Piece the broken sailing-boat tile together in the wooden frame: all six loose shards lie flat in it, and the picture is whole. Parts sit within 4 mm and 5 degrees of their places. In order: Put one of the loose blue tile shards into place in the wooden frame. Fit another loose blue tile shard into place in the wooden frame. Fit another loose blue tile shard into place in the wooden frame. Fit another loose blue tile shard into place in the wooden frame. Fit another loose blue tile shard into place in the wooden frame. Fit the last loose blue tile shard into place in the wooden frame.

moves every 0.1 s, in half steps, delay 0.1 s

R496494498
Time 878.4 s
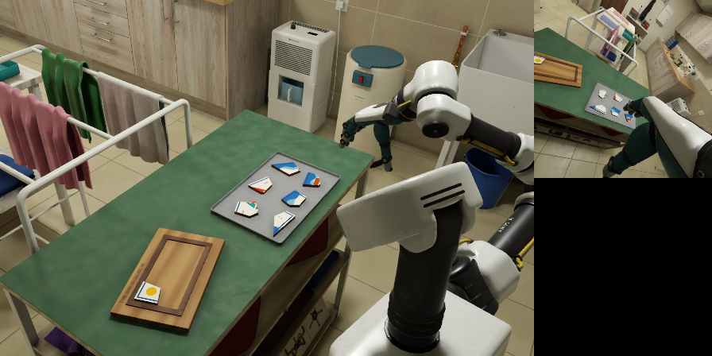C537 R561645465500600500430500572096t515488623i521606624m504606625r487607622l472604602e647637432

R496490498e500498500
R496482496e505478492
R498470496e511454481
R498456496e514432473
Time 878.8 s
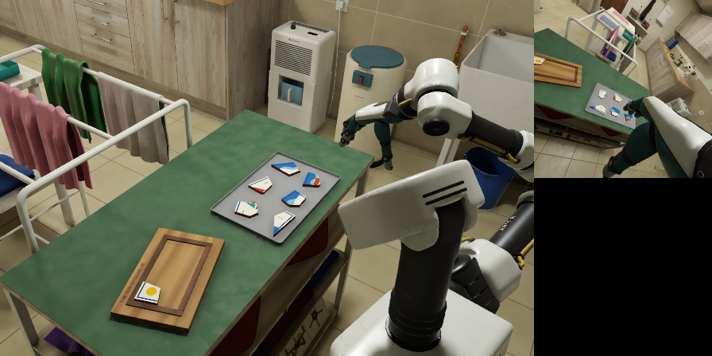C537 R561644465500600500430500572096t515488623i521606624m504606625r487607622l472604602e647635431

R496446496e515410465
R494438496e512388455
R494434496e506376447
R494438498e501398462
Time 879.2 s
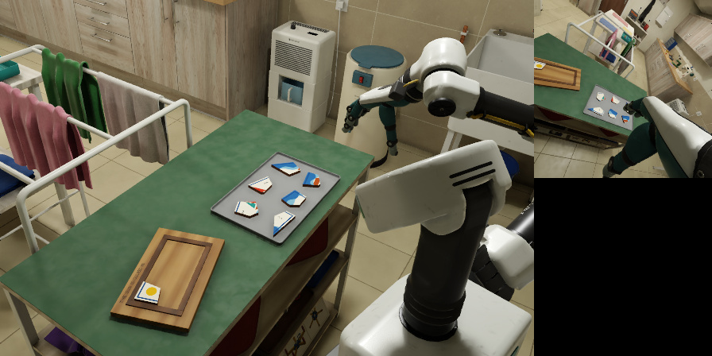C537 R562633465500600500430500571096t515488623i521606624m504606625r487607622l472604602e651615422

R494444500e501430484
R494450500e502452500
R494452502e502456502
R494448500e500444494
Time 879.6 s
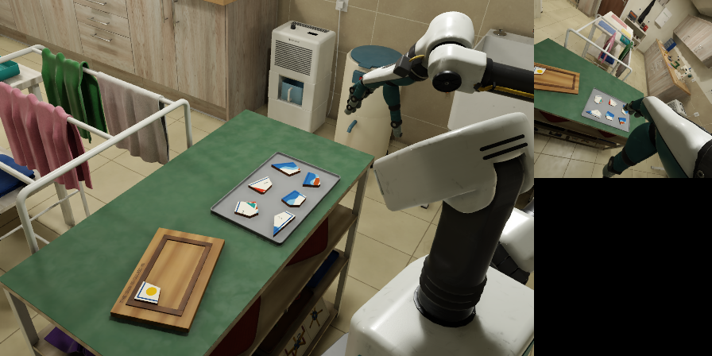C537 R561623465500600500430500571096t515488623i521606624m504606625r487607622l472604602e651595415

R494448498e500444494
R494448498e500448496
R494452498e502458504
R494454500e502462506
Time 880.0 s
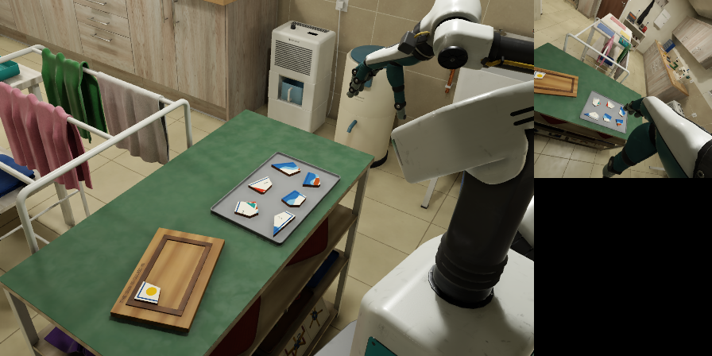C537 R561613465500600500430500572096t515488623i521606624m504606625r487607622l472604602e650581413

R494452500e502458504
R494452500e502456504
R494452498e500458504
R494454498e503464508
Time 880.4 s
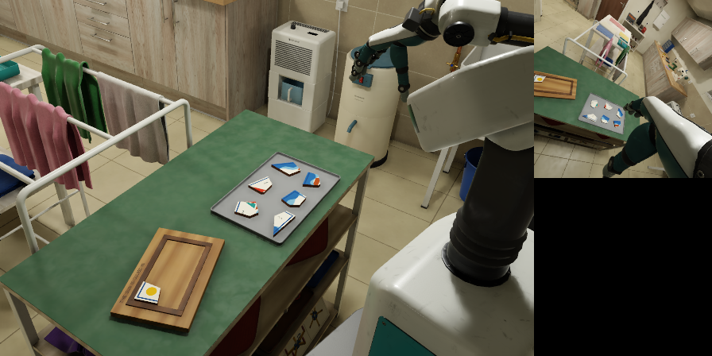C537 R561604465500600500430500572096t515488623i521606624m504606625r487607622l472604602e650570412

R494454500e503466510
R494460500e505480518
R494468500e508496525
R496480498e506506520
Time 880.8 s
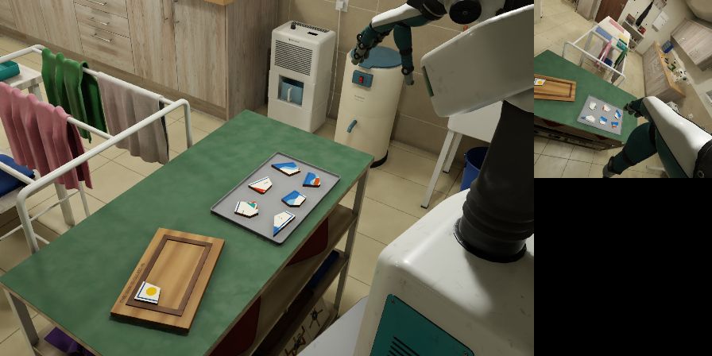C537 R561596465500600500430500572096t515488623i521606624m504606625r487607622l472604602e650561412

Re503508510
R496498498
hold
hold
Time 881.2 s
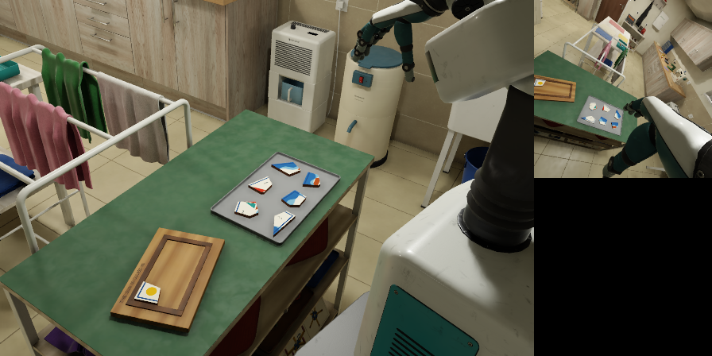C537 R561595465500600500430500571096t515488623i521606624m504606625r487607622l472604602e651561415

hold
hold
B500499506
B500498517
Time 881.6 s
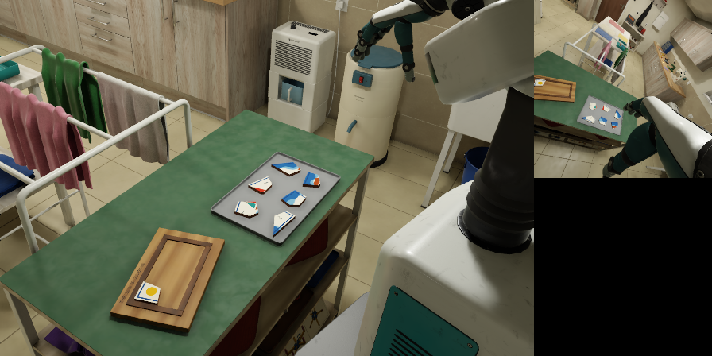C537 R561595465500600500430500571096t515488623i521606624m504606625r487607622l472604602e651561414

B500496532
R494496502 B500494546
B500492557
B500491566
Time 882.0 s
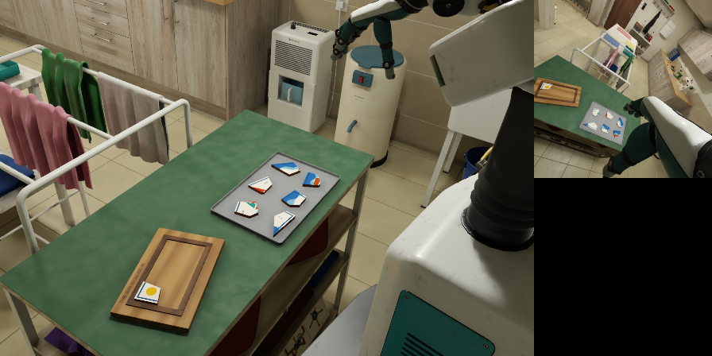C537 R549594465500600500423500564096t515488623i521606624m504606625r487607622l472604602e645561423

B500490571
B500490575
B500490574
B500490570
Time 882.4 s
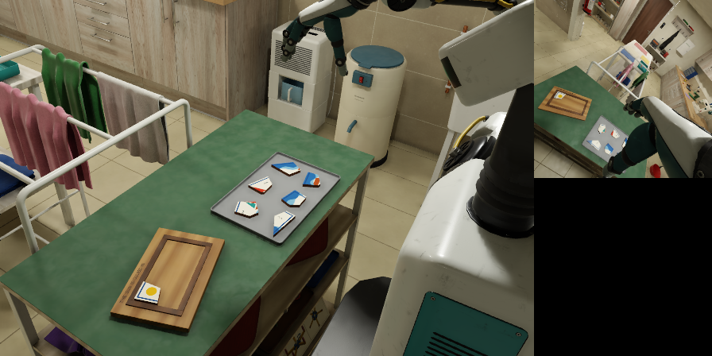C537 R525595464500600500411500546096t515488623i521606624m504606625r487607622l472604602e629561441

B500491564
B500493553
B500494542
B500496528
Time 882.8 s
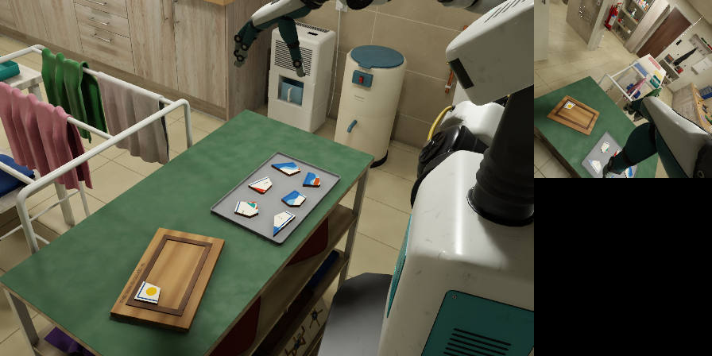C537 R506595458500600500404500529096t515488623i521606624m504606625r487607622l472604602e611560455

B500498514
hold
hold
hold
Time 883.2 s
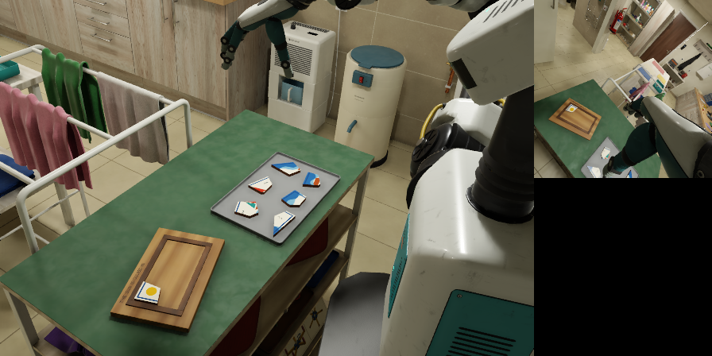C537 R502595456500600500403500526096t515488623i521606624m504606625r487607622l472604602e605560458

hold
hold
hold
Ri498500500m500487500r500495501
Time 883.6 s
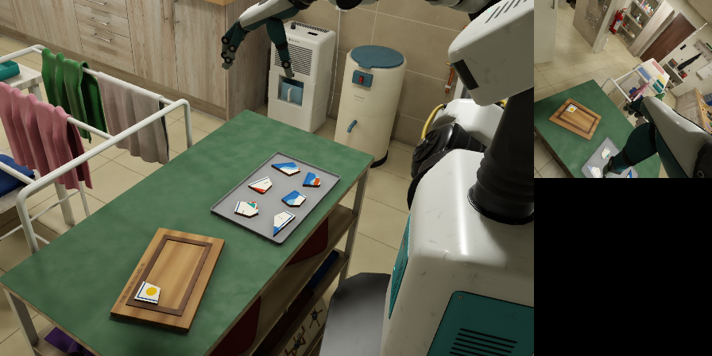C537 R502595457500600500403500526096t515488623i521606624m504606625r487607622l472604602e605561459

Ri496500500m500461491r500472499l501485506
Ri495500500m501444468r501440477l505454502
Rm502455454r502443452l507438477
Ri498500500m502479461r505469448l506455454
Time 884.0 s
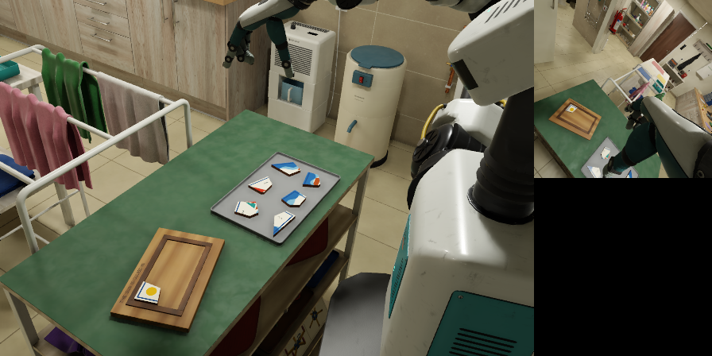C537 R503594457500600500403500526077t515488623i517605624m505554604r485556609l473569608e606560458

Rr502494470l504484459
Rr500500490l500499480
Rr500500498l501500497
Rr500500498l501500497
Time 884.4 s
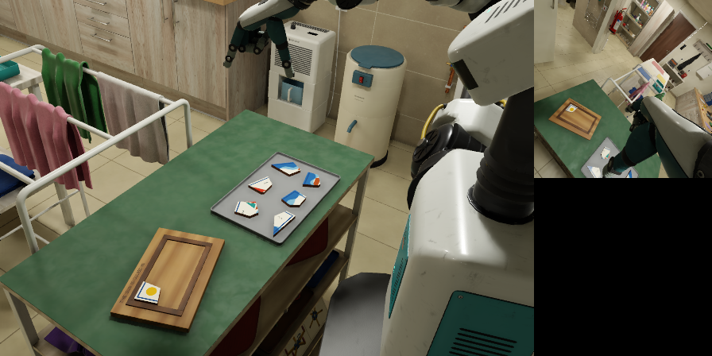C537 R503595457500600500403500526072t515488623i515606624m506543575r490540567l478538562e606560458

R492498501500502500500r500500499l501500498
R483500511498504502500
R472504526496508506500l500501499
R461510543495512508500
R454518558493518511500
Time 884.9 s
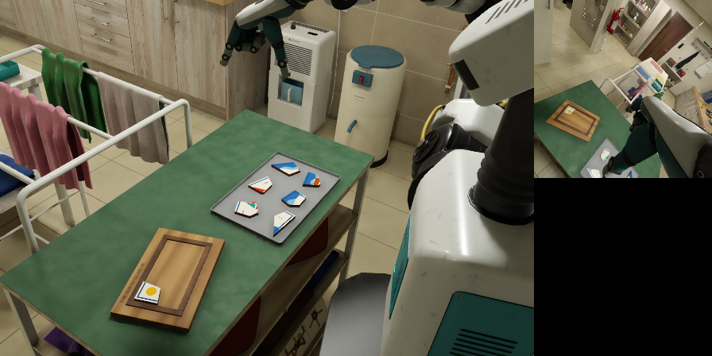C537 R500595459498600499404498529072t515488623i515606624m506543575r490540566l479539560e604562460

R450528572493522511500
R449542584493526511500
R449560596491532511500
R456580608491538511500
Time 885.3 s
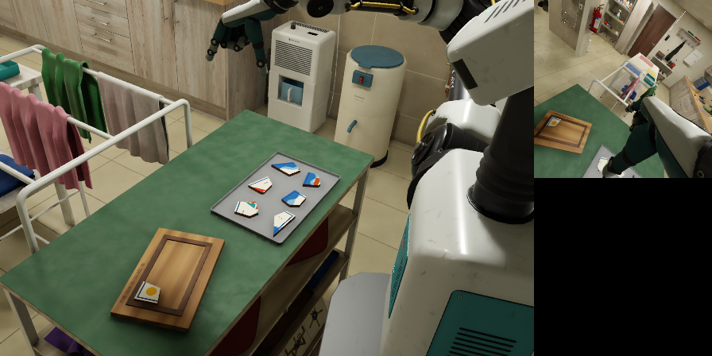C537 R491601474490599494410494543072t515488623i515606624m506543575r490540566l479539559e597573468

R467602615491540507500
R483624620492544505500
R501644618494548500500e483616515
R523660613496550498500
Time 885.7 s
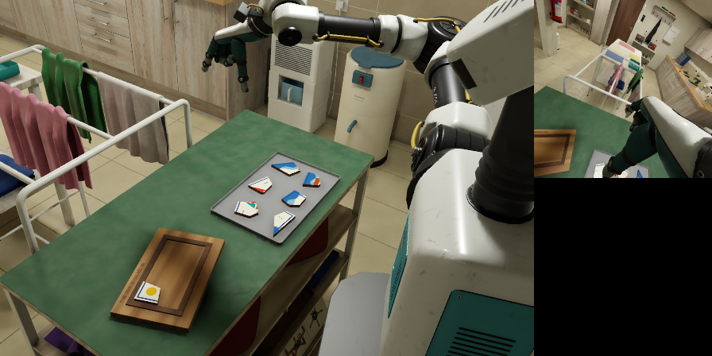C537 R484622498483598490425494566072t515488623i515606624m506543575r490540566l479539559e590592474

R544670603500548494500
R565680587499546490500e509608487
R582674570501544488500
R593668555503542486500
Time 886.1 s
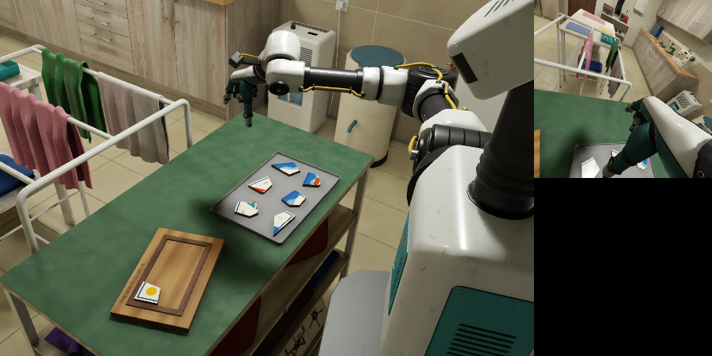C537 R492656519484598493451498587072t515488623i515606624m506543575r490540566l479539559e589615473

R598648540505536484500
R596632524505530484500
R589610513505524484500
R575586506505518488500
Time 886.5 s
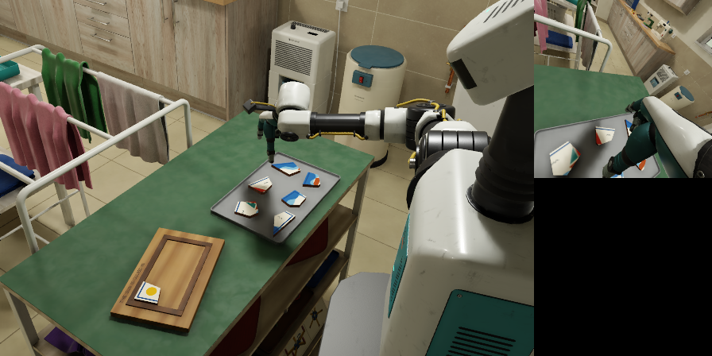C537 R511689529493600497475501597072t515488623i515606624m506543575r490540566l479539559e593631468

R556560502503512490500
R534532499504508494500
R514510497
hold
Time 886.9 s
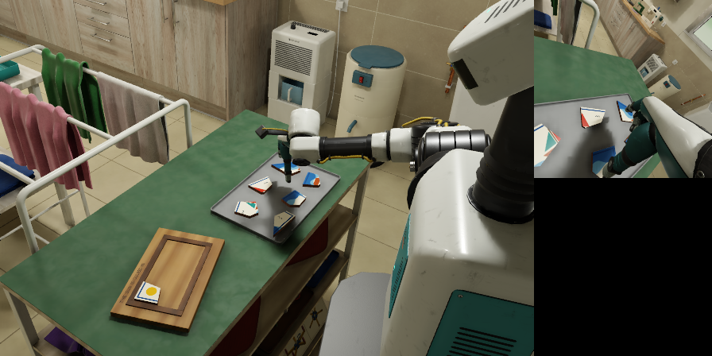C537 R524703530499600500485500599072t515488623i515606624m506543575r490540566l479539559e597638464

hold
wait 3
R498494496
hold
R500494496
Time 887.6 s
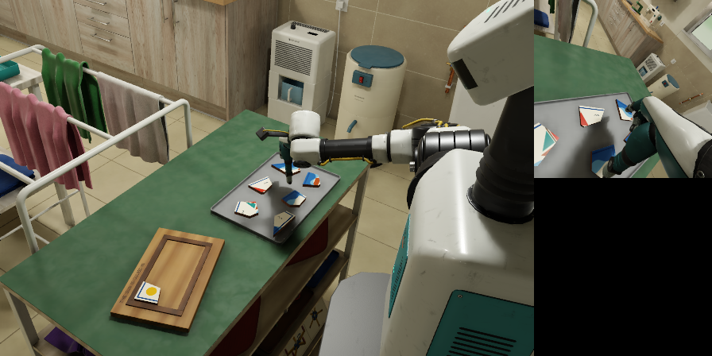C537 R524703530500600500485500599072t515488623i515606624m506543575r490540566l479539559e597638464

hold
hold
Rt500501500i500499500
R502500494500508500500t500512502i500489502
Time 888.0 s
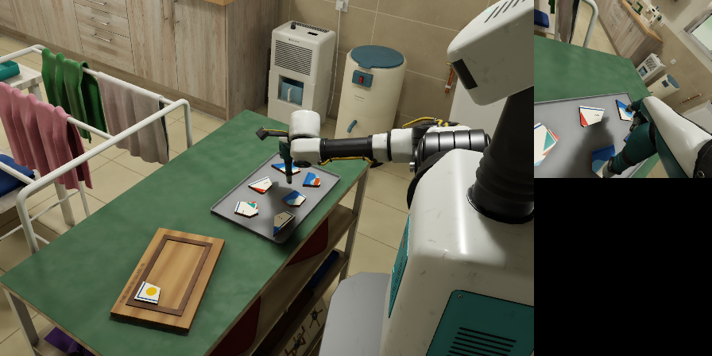C537 R524703530500600500485500599072t515488623i515606624m506543575r490540566l479539559e597637464

R503504492500518500500t500512501i500487501
R507514489500534500500t500506501i500494501
R513522487500548498500t500512501i500487501m500500498r500500498l500500499
R517528483500560498500t500504500i500496500m499500500r499500500l500499500
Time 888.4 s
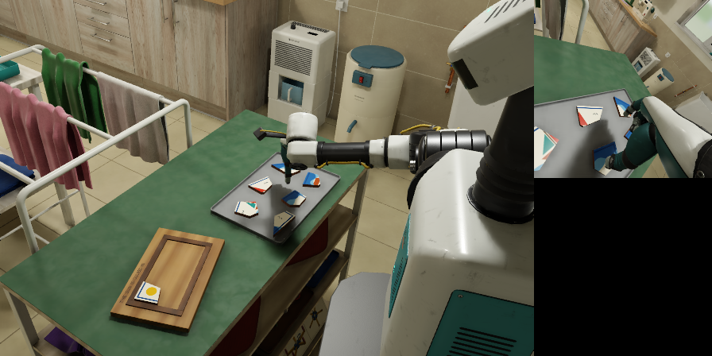C537 R525704529500600500498500600055t515499625i515594625m506543575r490540566l479539559e595643461

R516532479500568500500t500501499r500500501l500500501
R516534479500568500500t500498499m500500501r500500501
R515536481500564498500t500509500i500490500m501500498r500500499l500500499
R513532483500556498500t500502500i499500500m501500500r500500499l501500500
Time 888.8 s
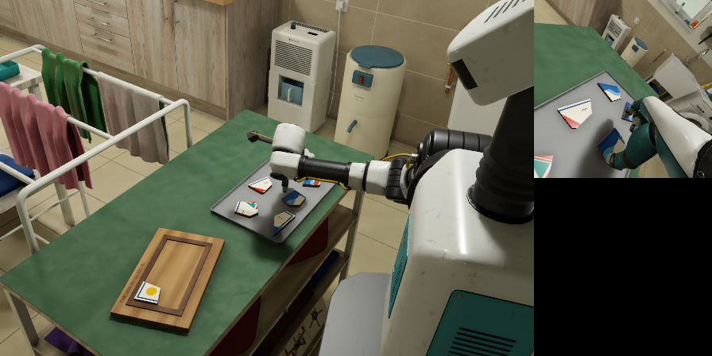C537 R528711526499600500541500591049t515503624i515589625m506543574r490540566l478539560e584656454

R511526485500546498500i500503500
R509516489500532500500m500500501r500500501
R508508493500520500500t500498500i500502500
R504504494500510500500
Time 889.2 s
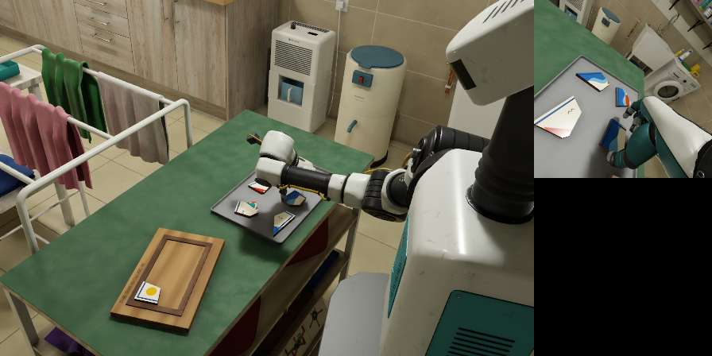C537 R530717523500600500569500573046t515505624i515589626m507543574r490540566l479539560e573661449

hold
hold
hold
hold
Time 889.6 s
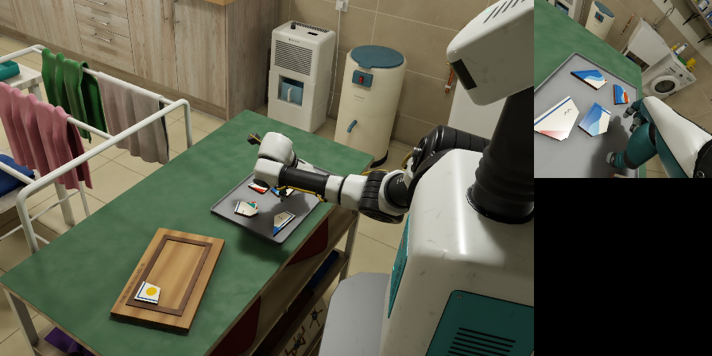C537 R531718523500600499572500570047t515504624i515590626m507543574r490540566l479539560e572662449

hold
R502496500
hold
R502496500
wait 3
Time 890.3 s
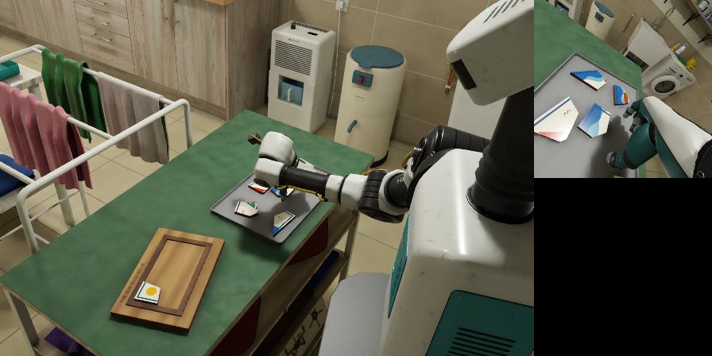C537 R531718523500600499572500570047t515504624i515590626m507543574r490540566l479539560e572661449

R493496509500502500500
R483496519
R473496534502504500500
R467498543502506500500
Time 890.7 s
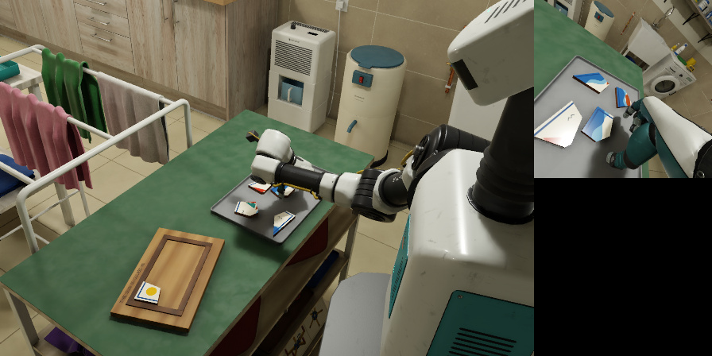C537 R530718525500600499572501569047t515504624i515590626m507543574r490540566l479539560e568661449

R471498536
R480496522
R491496509
hold
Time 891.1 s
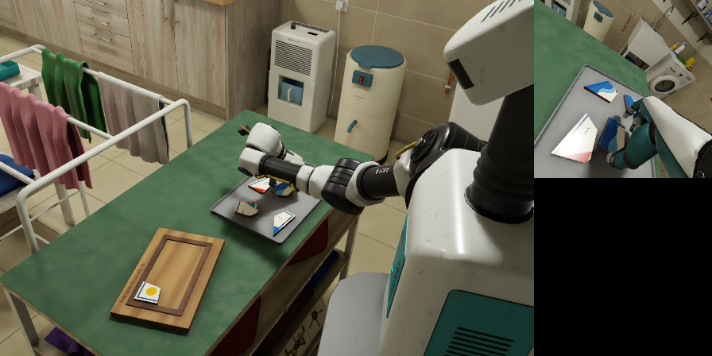C537 R524718533500600499574500567047t515504624i515590626m507543574r490540566l479539560e553656450

hold
hold
hold
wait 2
R502496496
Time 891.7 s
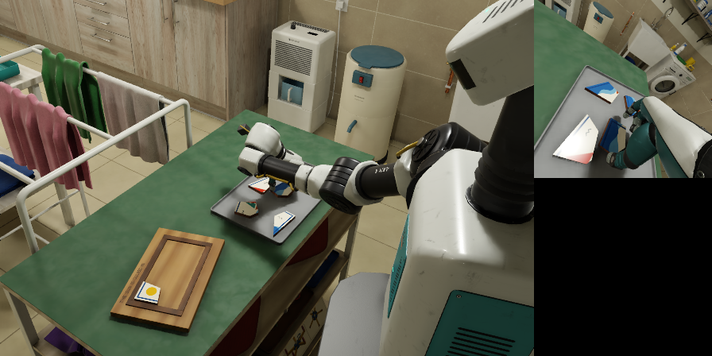C537 R523718533500600500574500567047t515504624i515590626m507543574r490540566l479539560e551656450

R502496494
hold
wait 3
R502500498500502500500
R502504498
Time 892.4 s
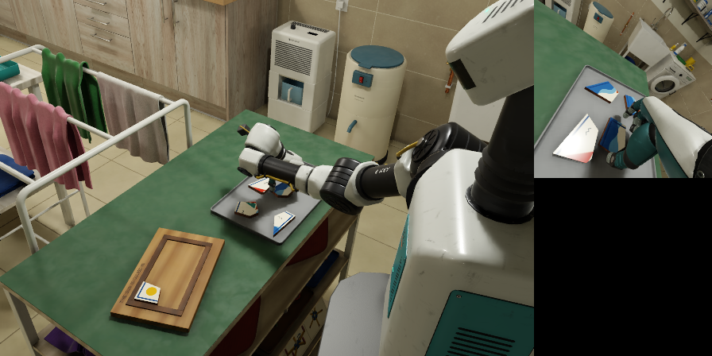C537 R523718533500600500574500567047t515504624i515590626m507543574r490540566l479539560e552656450

R502506496
R500506496
R502506496
R502506496
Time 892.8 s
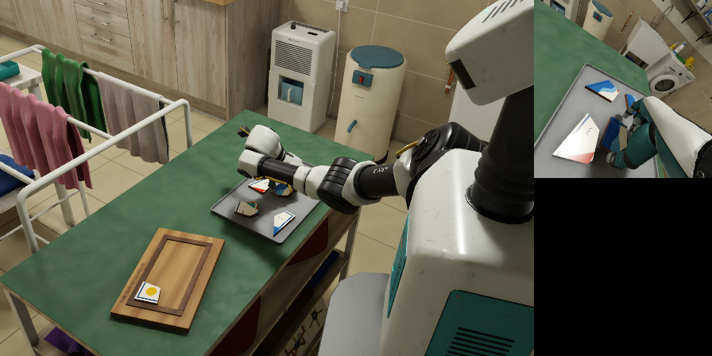C537 R524720533500600500575500566047t515504624i515590626m507543574r490540566l479539560e550656450

R502506496
R500506496
R502506496
R502506496
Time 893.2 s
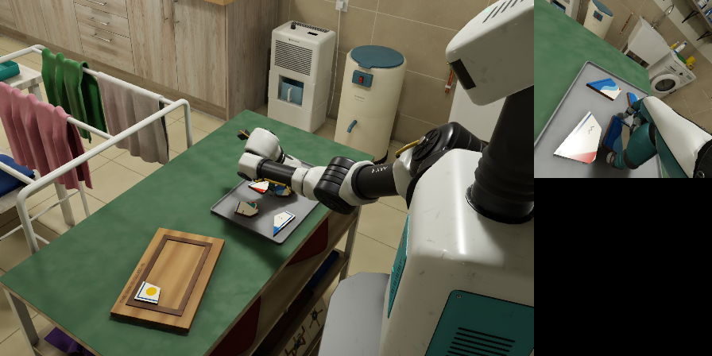C537 R523723533500600500575500566047t515504624i515590626m507543574r490540566l479539560e548655449

R502504498
R502504498
R502494496
Ri501500500
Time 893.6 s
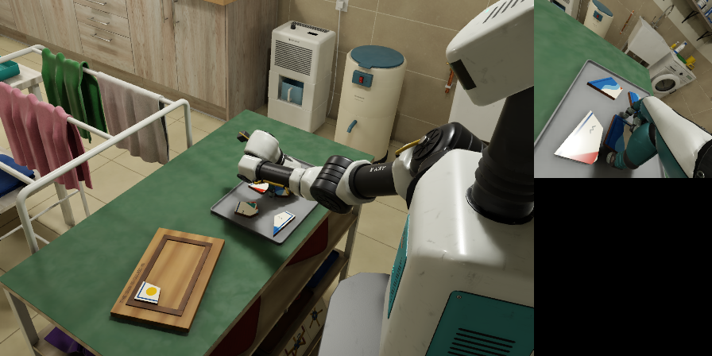C537 R523724533500600500575500566047t515504624i514589626m507543574r490540566l479539560e546654449

hold
hold
hold
hold
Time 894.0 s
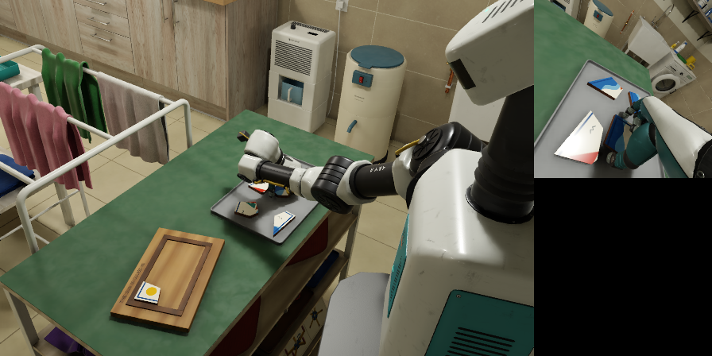C537 R523724533500600500575500566047t515504624i515589626m507543574r490540566l479539560e547655449

Rt500504500i500496500
R504496494
Rt500504500i500496500
R504496496t500504500i500496500
Rt500504500i500495500
